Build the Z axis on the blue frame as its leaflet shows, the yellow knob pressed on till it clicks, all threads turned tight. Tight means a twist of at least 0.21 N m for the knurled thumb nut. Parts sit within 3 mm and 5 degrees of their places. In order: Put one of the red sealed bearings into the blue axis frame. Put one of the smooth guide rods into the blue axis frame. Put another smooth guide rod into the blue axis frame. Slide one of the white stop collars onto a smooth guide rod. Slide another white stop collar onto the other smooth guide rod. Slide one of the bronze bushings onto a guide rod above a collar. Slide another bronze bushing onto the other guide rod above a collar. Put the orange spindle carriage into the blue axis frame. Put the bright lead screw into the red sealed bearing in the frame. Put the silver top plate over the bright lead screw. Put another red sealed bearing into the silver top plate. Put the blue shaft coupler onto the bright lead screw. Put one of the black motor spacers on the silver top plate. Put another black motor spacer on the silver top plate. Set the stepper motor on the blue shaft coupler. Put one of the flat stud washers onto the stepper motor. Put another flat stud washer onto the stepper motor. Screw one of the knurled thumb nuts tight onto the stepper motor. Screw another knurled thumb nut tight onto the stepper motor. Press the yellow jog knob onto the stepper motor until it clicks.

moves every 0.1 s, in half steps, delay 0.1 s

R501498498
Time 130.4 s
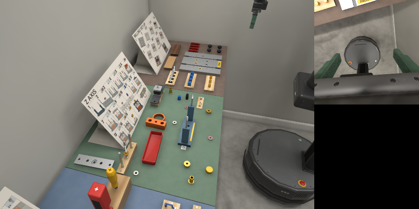C542 R635622555500600500542500591110e700531497

B501502500
B502506501
R501500498 B504512502
B506519503
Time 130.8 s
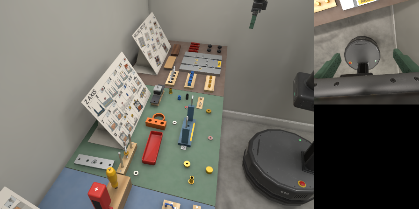C542 R634622554500600500542500591110e700531496

B509525503
B511531504
B513537505
B514542506
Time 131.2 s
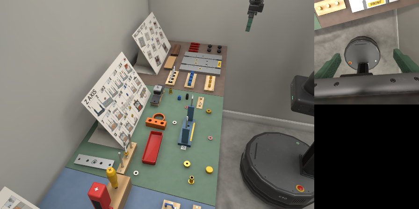C542 R625622544500600500541500591110e692531489

B516547507
B518551507
B519556507
B520559508
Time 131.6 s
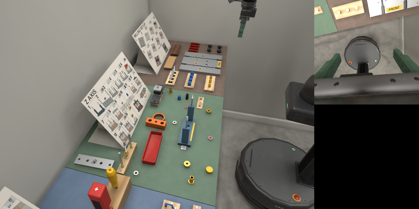C542 R609622526500600500539500592110e678531473

B521563509
B523565509
B523568509
B523569510
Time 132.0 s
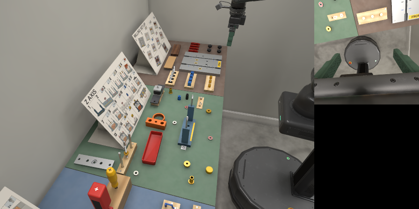C542 R588622502500600500537500593110e659531451

B524570510
B524571510
B524571510
B524570510
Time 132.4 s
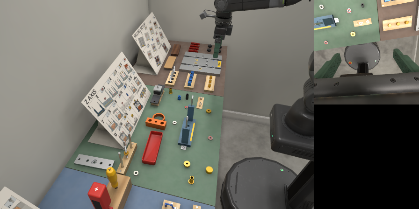C542 R565622474500600500534500594110e638531426

B524568510
B523567509
B522565509
B521562508
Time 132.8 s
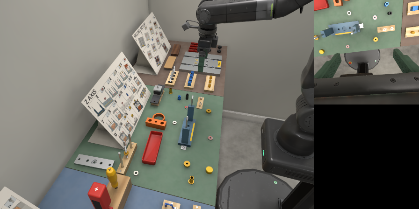C542 R544622447500600500531500595110e618531401

B520558508
B518554508
B517550507
B515545506
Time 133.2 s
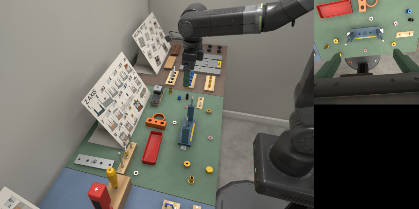C542 R527622424500600500529500596110e602531378

B514540505
B512534505
B510529504
B508523503
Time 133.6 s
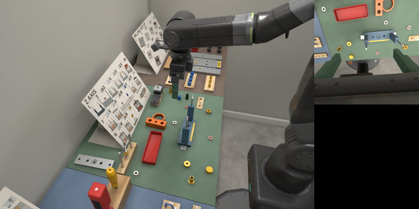C542 R516622408500600500527500596110e591531363

B506517502
B504510502
hold
hold
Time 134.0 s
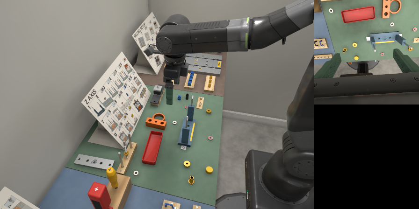C542 R512622402500600500527500596110e586531356

hold
hold
hold
R508498516500500500460
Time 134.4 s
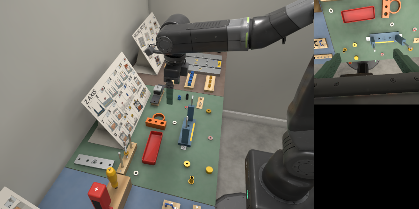C542 R512622402500600500527500596110e586531356

R517500537500500500460
R524520562500500500460
R530542578
R534556586
